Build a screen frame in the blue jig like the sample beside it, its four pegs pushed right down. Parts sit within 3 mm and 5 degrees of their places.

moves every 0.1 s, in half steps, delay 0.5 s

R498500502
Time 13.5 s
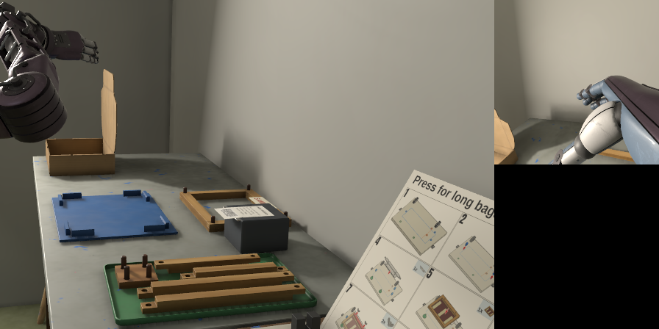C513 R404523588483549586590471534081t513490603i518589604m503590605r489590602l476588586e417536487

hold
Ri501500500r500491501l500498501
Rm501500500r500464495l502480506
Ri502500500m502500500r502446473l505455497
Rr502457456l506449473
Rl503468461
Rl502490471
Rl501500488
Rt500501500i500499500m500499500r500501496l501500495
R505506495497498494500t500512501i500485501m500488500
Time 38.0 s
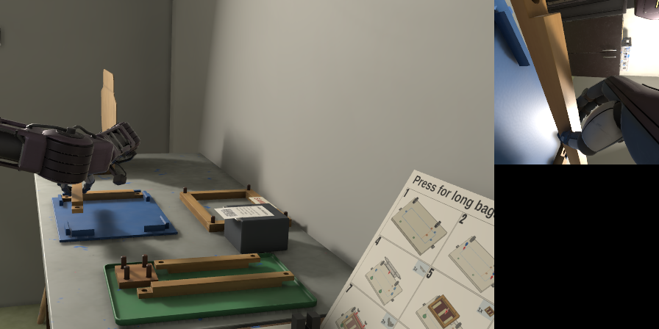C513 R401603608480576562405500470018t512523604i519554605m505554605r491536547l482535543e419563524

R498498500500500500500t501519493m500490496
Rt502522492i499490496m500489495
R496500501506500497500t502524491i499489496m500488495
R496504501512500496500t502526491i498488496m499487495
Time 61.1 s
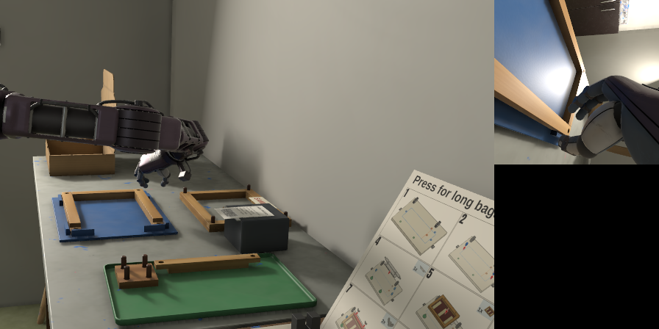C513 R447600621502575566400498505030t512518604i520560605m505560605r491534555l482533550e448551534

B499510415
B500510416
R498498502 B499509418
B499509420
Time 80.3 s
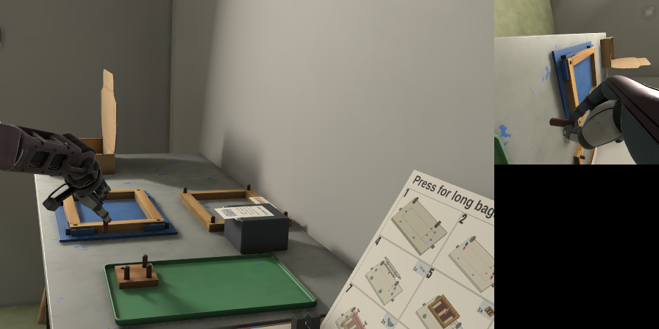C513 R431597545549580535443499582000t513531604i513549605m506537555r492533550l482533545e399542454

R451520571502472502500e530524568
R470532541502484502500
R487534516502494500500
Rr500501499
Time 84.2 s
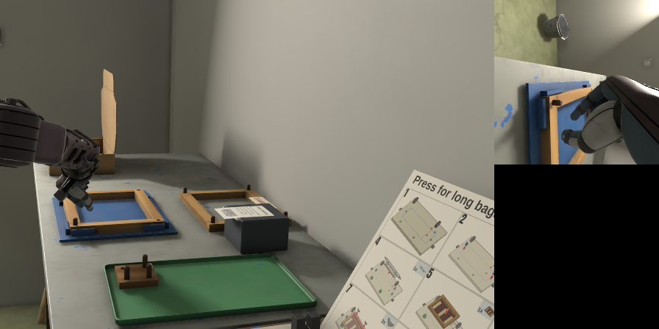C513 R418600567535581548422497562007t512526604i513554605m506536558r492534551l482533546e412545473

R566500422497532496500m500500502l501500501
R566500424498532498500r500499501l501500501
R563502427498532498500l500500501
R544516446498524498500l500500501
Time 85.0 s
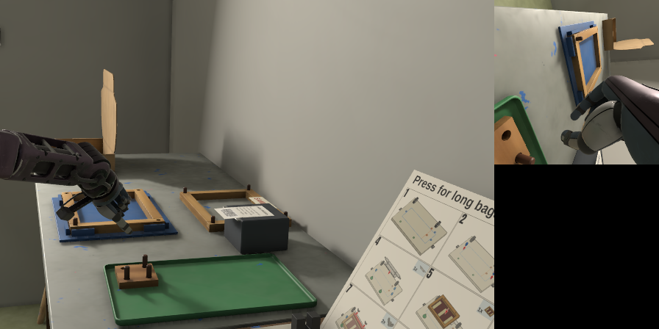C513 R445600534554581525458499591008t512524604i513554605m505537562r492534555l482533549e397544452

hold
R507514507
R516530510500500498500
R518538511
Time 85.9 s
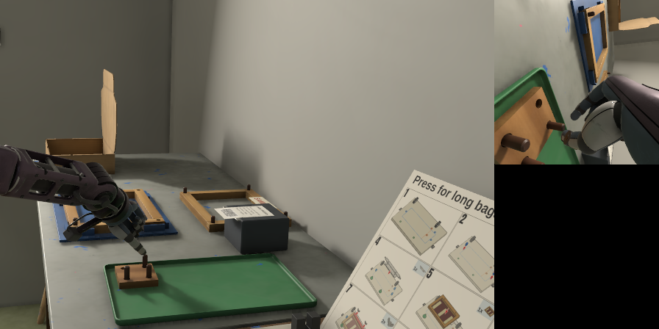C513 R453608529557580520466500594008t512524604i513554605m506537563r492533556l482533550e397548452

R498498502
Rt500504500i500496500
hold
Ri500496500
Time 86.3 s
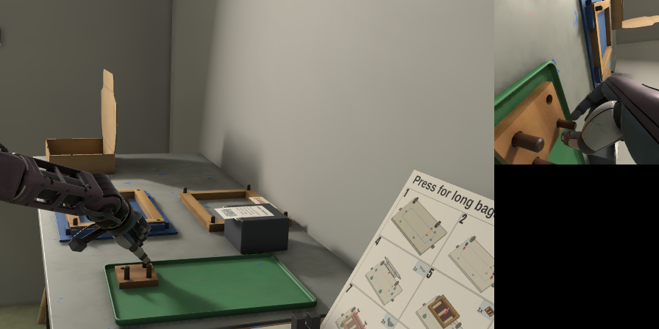C513 R454612529557580520466500594008t512524604i513554605m506537563r492533556l482533550e399550454

Rt500503500i500496500
Rt500503500
Rt500501500i500499500
Rt501503499i501496498m500500499
Rt501507498i501491497m500500497r500500498l500500498
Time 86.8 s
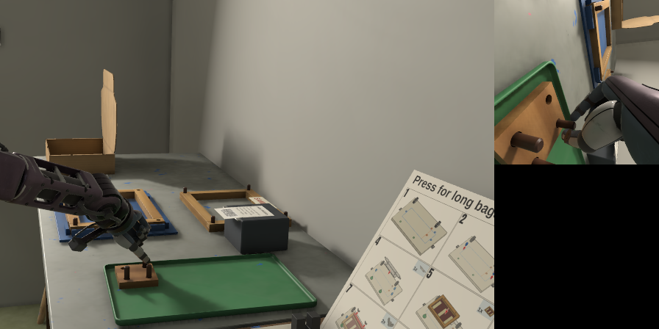C513 R454612529557580520466500594004t512527604i513551605m506537563r492533556l482533550e399550454

R498486502l501500498
R498460502t501508498m500500497r500500497
R497436517500496500500t501509497m500500497l501501498
R497426541500492500500i501492497r500500498
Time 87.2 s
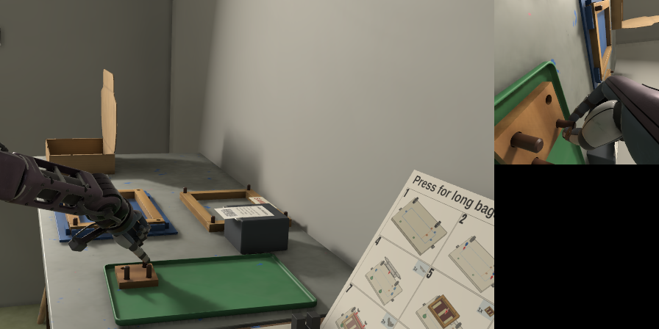C513 R454612529557580520466500594002t512529604i513549606m506537563r492533556l482533550e399550454

R496440572500488502500m500500497r500500498l500500498e530468536
R496468596502486502500
R496492610502484502500m500500497r500500498l500500498
R494500612502484502500
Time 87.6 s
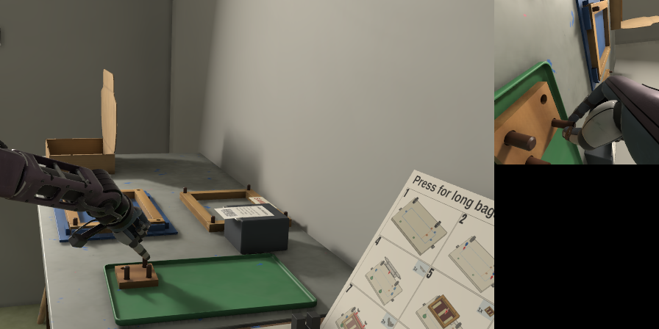C513 R454609530557580520466500594000t513529604i513547605m506537560r492533554l482533548e398548453

R494500612502482502500m500500498r500500498l500501498e546502584
R494500612502482502500e543508588
R494500612502482502500e537512591
R494500610500482500500m500501499r500501499l500501499
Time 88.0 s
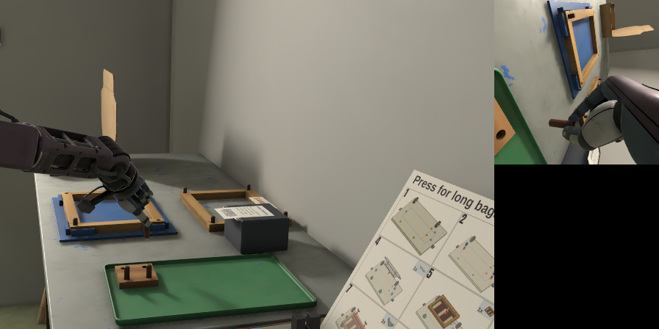C513 R453597542555580525459499591000t513530604i513547605m506537556r492533551l482533546e404543460

R494500610502484500500
R496506608502484502500
R496520586502486502500
R496534551r500501499
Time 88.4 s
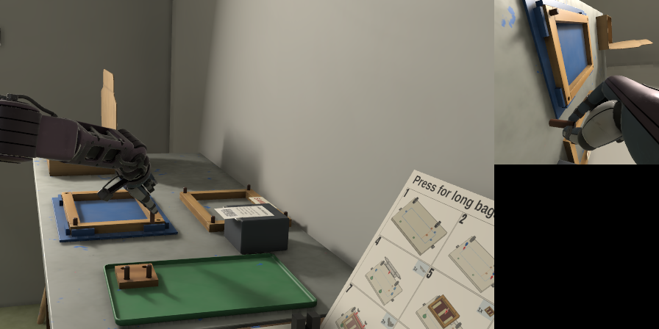C513 R453597565550580532448497586000t513530604i513547605m506537554r492533549l482534544e413544476

R497534521
R497518505
hold
hold
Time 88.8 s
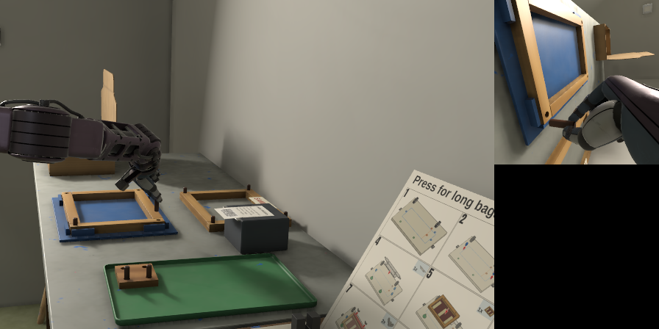C513 R452598587545581539439496579001t513530604i513547605m506538553r492534548l482535543e419549496

Rr499501499
R498500502
R500504502
R500510502498498498500
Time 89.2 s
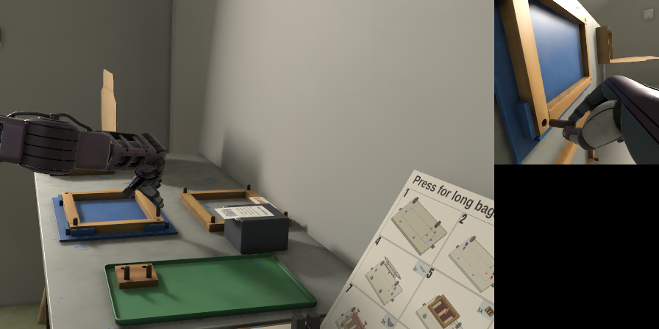C513 R452604594543581541436495577001t513530604i513547605m506538553r492535547l482535543e419555503

R500514502e502502510
R500516502
R498510502
hold
R498500500
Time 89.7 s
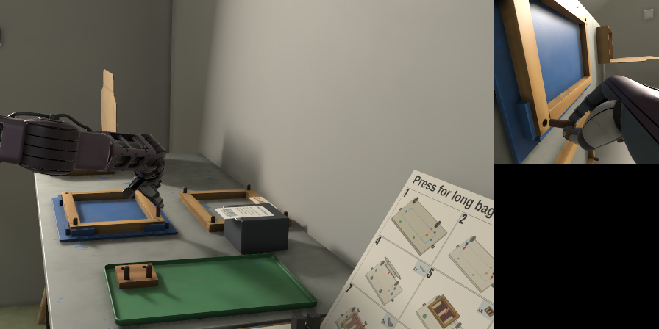C513 R452604594543581541436495577001t513530604i513547605m506538553r491536547l482535543e419555503

R498500500
hold
R498504500
R498510502
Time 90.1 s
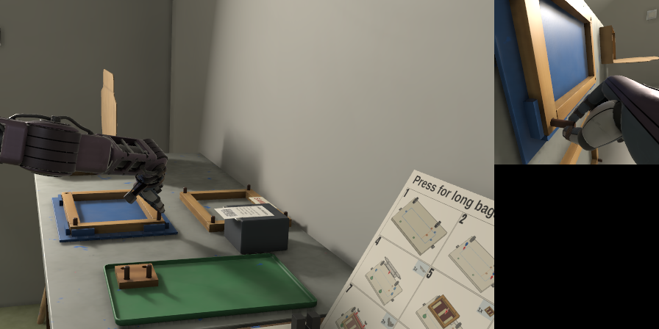C513 R452607594543581540435497576001t513530604i513547605m506538553r491536547l482535543e419556504

R498516502
R498518502
R498512500
R498506500
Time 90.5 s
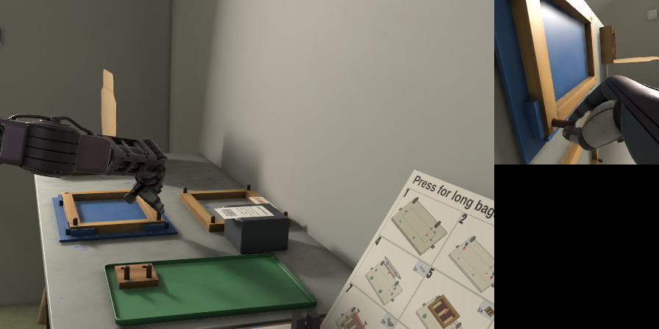C513 R452607594543581540435497576001t513530604i513547605m506538553r491536547l482535543e419556504

hold
hold
hold
R498500502t501504499i501496499
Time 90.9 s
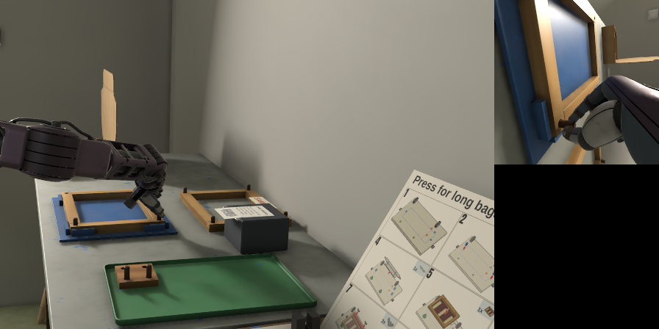C513 R452610594543581540435497576001t513530604i513547605m506538553r491536547l482535543e418558505

R498498502t501500500i500499500
Rt500498500i500502500
R498492502t500496500i500504500
R498470500
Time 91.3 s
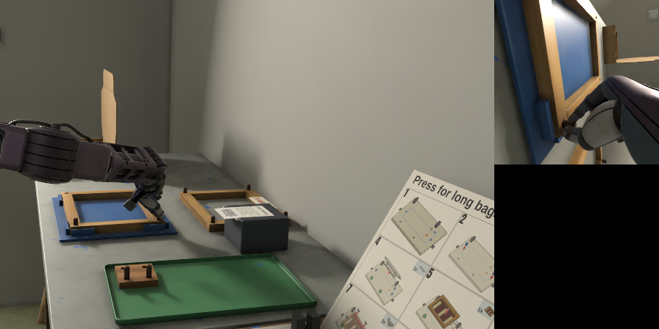C513 R452611594543581540435497576000t512530604i513548605m506538553r491536547l482535543e418559505

R497446492500502500500t500498500i499503500m500500501r500500501l500500501
R494444463500506500500i499502500m500498503r500500503l500499503e502454453
R490456429500510498500i499502500m500497504r501497504e497450423
R488476403500512498500m500500504r500499505l501498504e488462403
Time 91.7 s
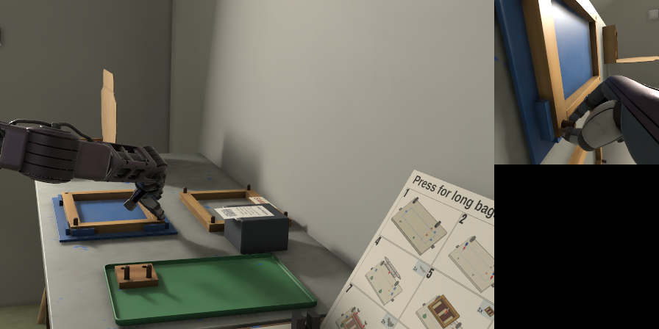C513 R452611594543581540435497576003t513528604i513549605m506538553r491536547l482535543e418559505

R488490391498512500500t500499501i500501500m500500504r500500502l500499502e476476394
R488496389498512500500r500500502e471480399
R488500391498514498500m499499503r500500502l500500501
R486502389498514498500m499500502
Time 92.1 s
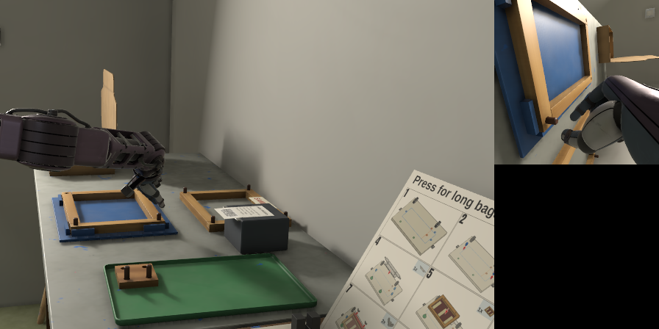C513 R452602589544581539437497578007t512526604i513553605m506537555r491535549l481535544e419553500

R488498391500514500500r500500502l501500501
R488498391500514500500m500501501r500500502l501500501
R488500391498514498500m500501501l500500501e440498417
R488500391498514498500m500501501l500500501e434496422
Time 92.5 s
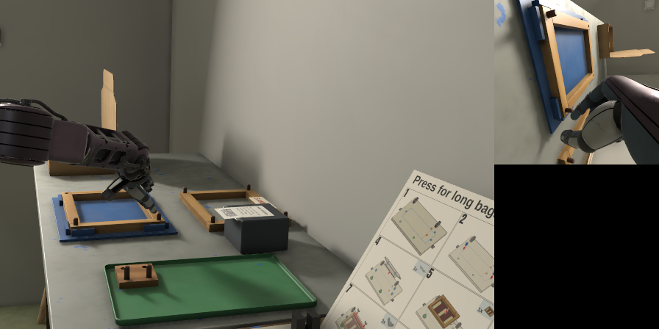C513 R450600567549580534445498583008t512525605i513554605m506536559r492534552l481533547e415546480

R488500389498514500500l500500501e431502426
R488500391498514500500m500500501e426506433
R489502398498512500500e430508445
R492516426498508500500e451506464
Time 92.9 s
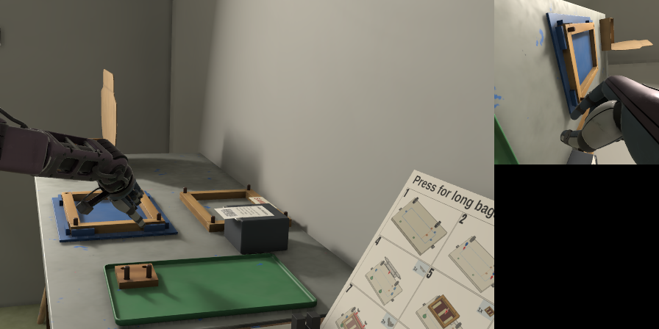C513 R448600544553580529453498588008t512524605i513554606m505536561r492534555l482533548e405545461

R495530456498506500500
R499524484
R499510496
hold
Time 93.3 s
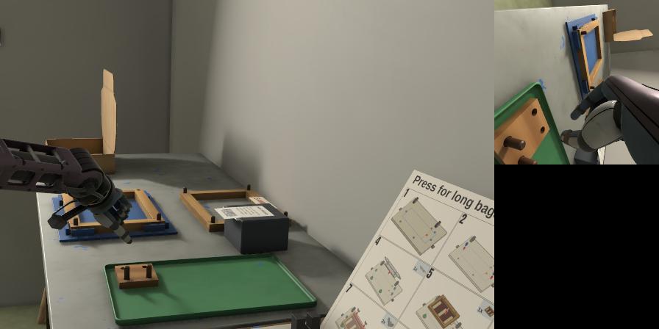C513 R446600521556580523462499593008t512524605i513554606m505537562r492534555l482533549e390546446

hold
hold
R509516507
R516532512
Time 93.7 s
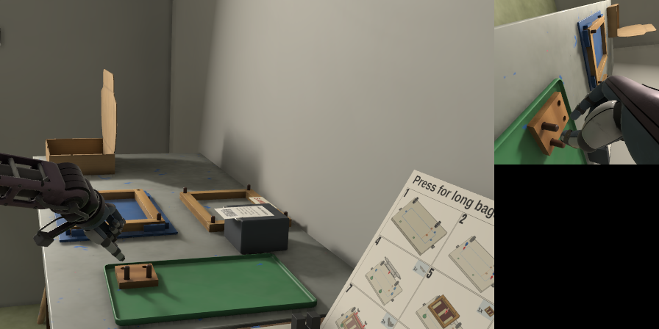C513 R445604513556580521465500594008t512524605i513554606m505536562r492534555l482533550e384547441

R518538511502500498500
R512532508
R503520504
hold
hold
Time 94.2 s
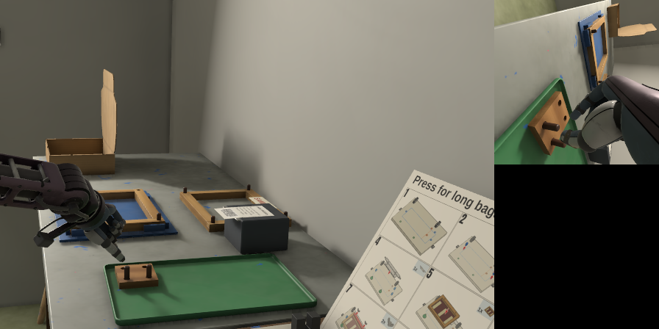C513 R445605513556580520466500594008t512524605i513554606m505536562r492534555l482533550e384547441

R498498502
hold
Rt500507500i500494500
hold
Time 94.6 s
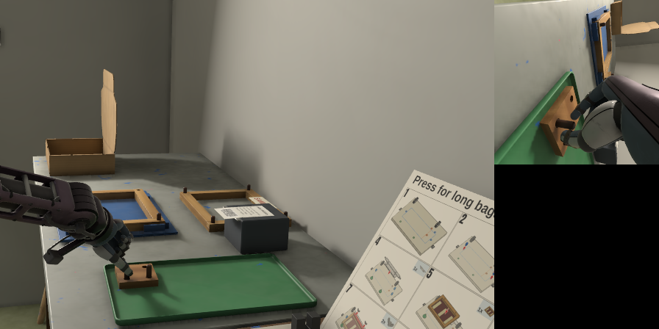C513 R448612514557579521465500594008t512524605i513554606m505536562r492534555l482533550e388550444

Ri500494500
Rt501506498i501495498m500500499
R498484502t501510497i502491497m500500497r500500498l501500498
R498456502t501508497i501493497
R491434518500498500500t501508497i501492497m500500497r500500497
R477428544500494502500t501509497i501491497m500500497l500500498
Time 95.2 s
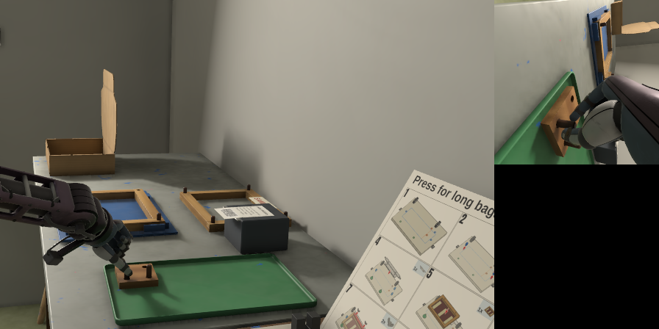C513 R448612514557579521466500594002t512529605i513550606m505536562r492534555l482533550e387550444

R463444573498488502500t500506498i501494498r500500498
R455470593500486500500t500504499i500496499m500500497r500500498l500500498
R450492602500484500500i501496499l500501499
R449500606500482502500m500500499r500501499e553476548
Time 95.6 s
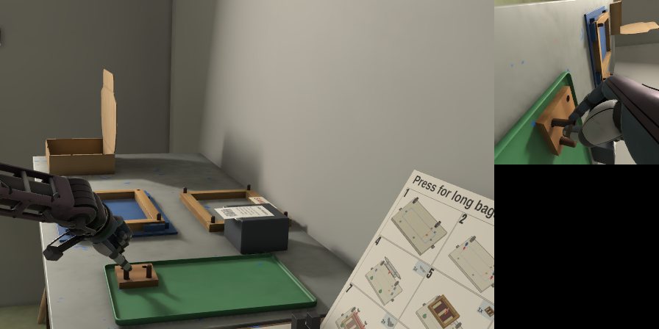C513 R448608515557579521466500594000t513531605i514549605m505537560r492534554l482533548e387549443

R447500608500482502500m500500501e558472557
R447498606500484500500e558470565
R444498605502484500500e554478570
R445498607502482502500e554482580
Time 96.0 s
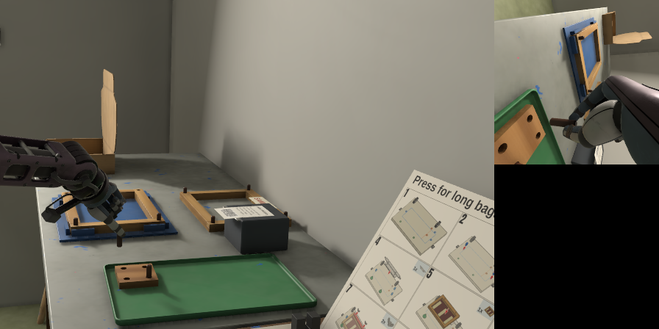C513 R441597530555580525458500591000t512530604i513549605m505537557r492534551l482533546e392545447

R445500608502482502500
R447500606500484502500
R446498604500484502500
R446500604500484502500
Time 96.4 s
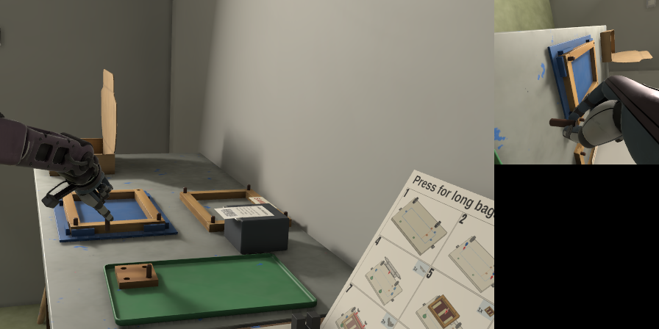C513 R432597548551580531449500586000t512530605i514549605m505537557r492535551l482534545e401540457

R448500604502484500500
R447500606502482500500
R447498608502482500500t501505498i500495498
R447498606500484500500t501506498i500494498
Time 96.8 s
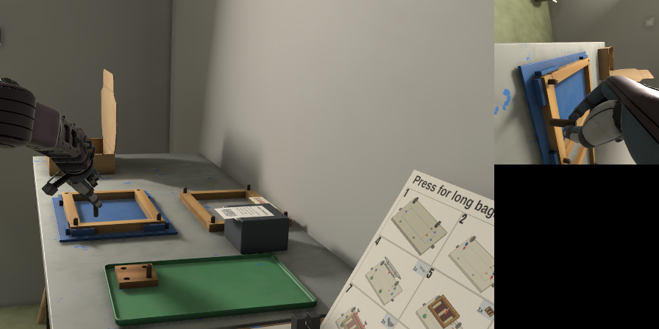C513 R421597570547580537439499579000t512530605i514549605m505537557r492535551l482534545e412538475

R446500604500484502500t502507498i501493498m500500499r500500499e498500612
R448500604502482502500t501508498m500500498r500501498l500500499e490498611
R447498606502482500500t501509497i501492497e482498610
R447500606502484500500i501491497m500500498r500501498l500501498e475514606
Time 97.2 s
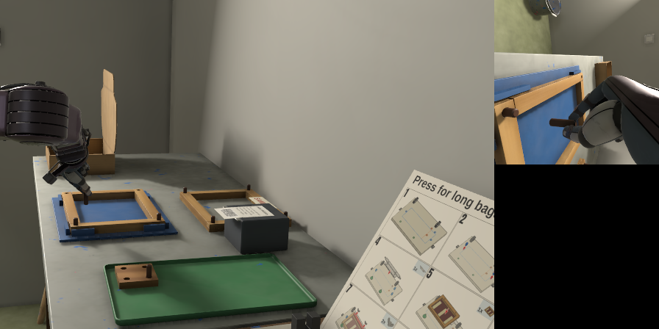C513 R410597591541581543430498572000t512530605i514549605m505537557r492535551l482534545e418541495

R447500606502484500500m500500498
R450504602502484500500r500501498
R459516582500486500500e463596571
R474536551500492500500e470604539
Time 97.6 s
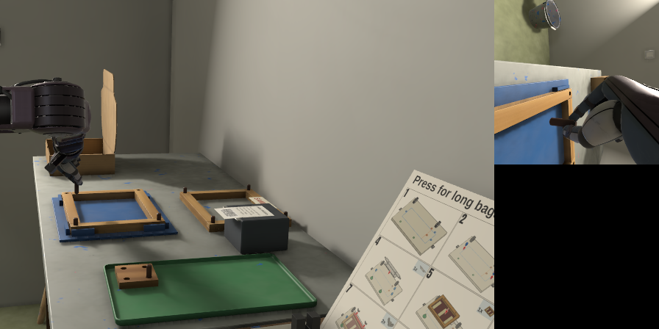C513 R400597613535581547422497563000t513531604i513549605m505537556r492535550l482534545e418541518

R491538522m500501499e480576513
R497522507502500500500t501507498i501493498e492530501
Rt501505499i501495499m500500501r500499501
R500500498t501504499i501496499m500499502r500499502l501499501
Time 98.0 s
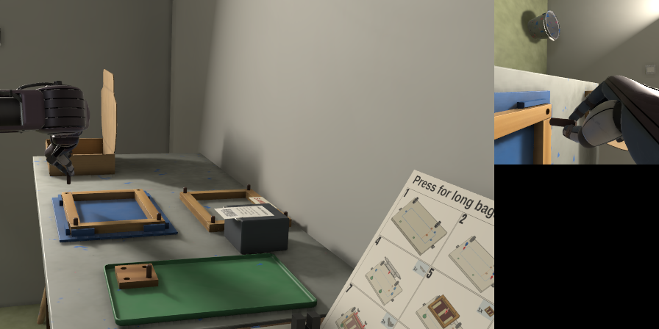C513 R389598634529581551415497553000t513531604i513549605m505537554r492536548l482535543e412546538

Rm500499503r500499503l501499502
hold
hold
hold
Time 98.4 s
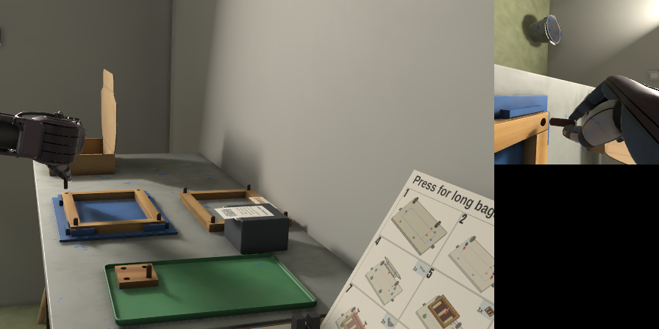C513 R386603641527581552414496550000t513531604i513549605m505538553r492536547l482535543e408561544

R500500498
hold
R500500500
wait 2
R498504502498498498500
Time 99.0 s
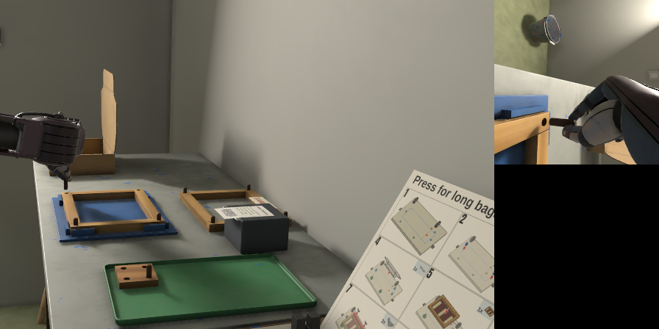C513 R386604641527581553414496550000t513530605i514549606m505537556r492535550l482534545e408561544

R498512502497498496500e493514507
R498516502497500496500e492522503
R498518500e494524499
Re496516501
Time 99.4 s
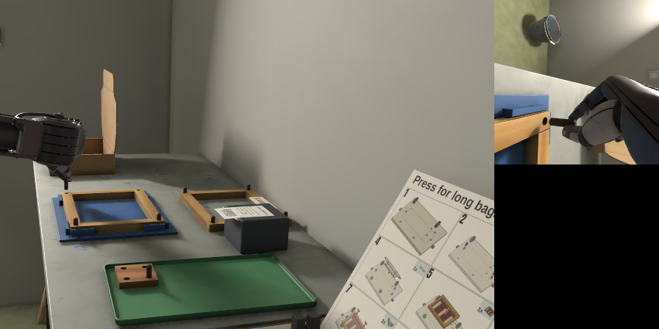C513 R386604641527581553414496550000t513530605i514549606m505537556r492535550l482534545e408561544

hold
R500500500
hold
hold
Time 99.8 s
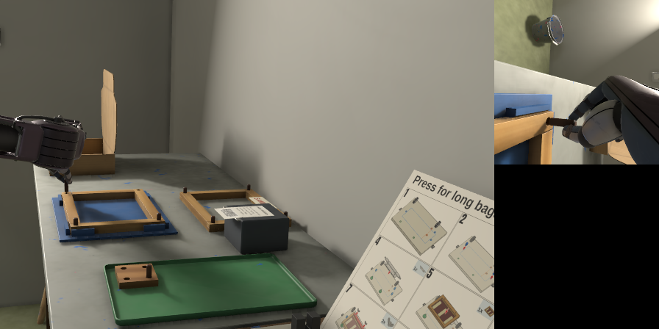C513 R386606641528581552413498550000t513530605i514549606m505537556r492535550l482534545e407563544

R498508500
R498514500
R498518500
R498518500e493520497
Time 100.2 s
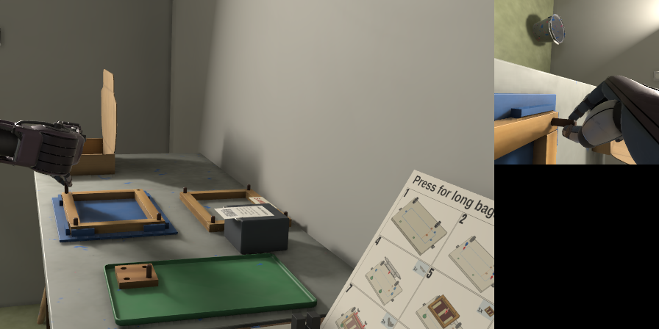C513 R386607641528581551413499550000t513530605i514549606m505537556r492535550l482534545e407565544

hold
hold
R500500500
hold
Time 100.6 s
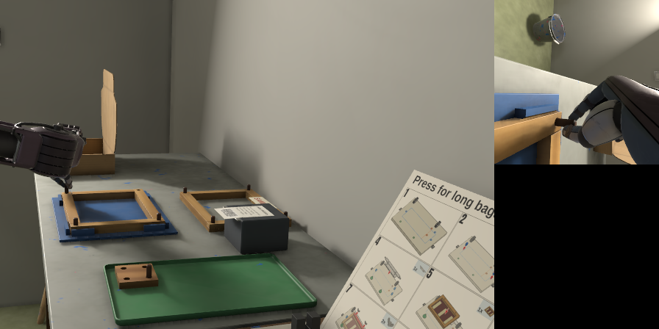C513 R386609641528581551413498550000t513530605i514549606m505537556r492535550l482534545e406567544

hold
Rt500502499i500498499
R498498500t499500500i500499500
R498496500t500498500i500502500
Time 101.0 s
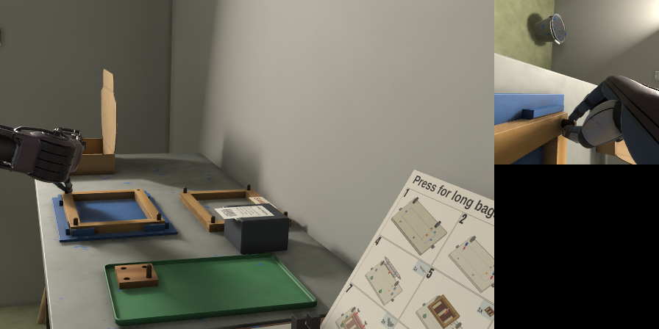C513 R386611641528581551413499550000t513530605i514549606m505537556r492535550l482534545e405569544

R498492500t500496500i500504500
R498470498t501496500i500505500
R503448491t500496500m500500501r500500501l500500501
R518446464500508500500t500498500i499502500m500500502r500499502l500499502
R536458433500516500500m500501503r500498503l500498502
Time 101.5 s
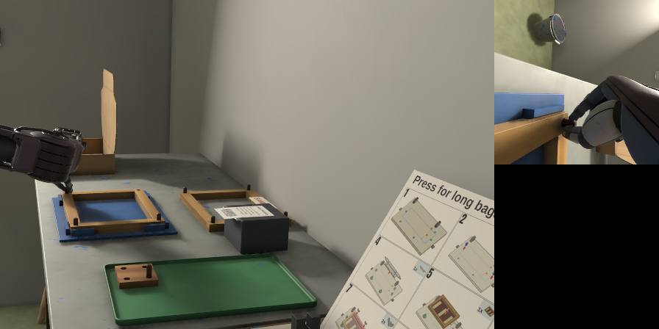C513 R386611641528581551413499550001t513530604i514549606m505537556r492535550l482534545e405569544

R548478411500522500500m500501503r500499504l500499502
R553492402500524500500m500500502r500499502l500499502
R553500402500524500500m500500502r500500502
R552500400500524498500l500500501
